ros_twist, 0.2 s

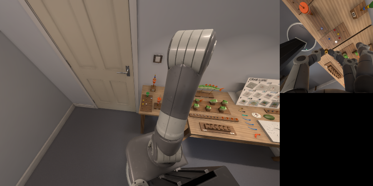R 383 -346 250, 0 0 -100, 45 -89 1, 8, tips 0 -17 176, 30 100 174, 0 15 179, -30 100 173. Camera 13 135 871, 61 -18 -77, -29 -96 0

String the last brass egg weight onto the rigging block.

twist: {linear: {x: 0.072, y: 0.089, z: 0.021}, angular: {x: -0.01, y: 0.03, z: 0.68}}
gripper: {position: 0.000}
thumb: {thumb_x: 0.000, thumb_y: 0.000, thumb_z: 0.000}
index: {index_x: 0.000, index_y: 0.000, index_z: 0.000}
middle: {middle_x: 0.000, middle_y: 0.000, middle_z: 0.000}
ring: {ring_x: 0.000, ring_y: 0.000, ring_z: 0.000}
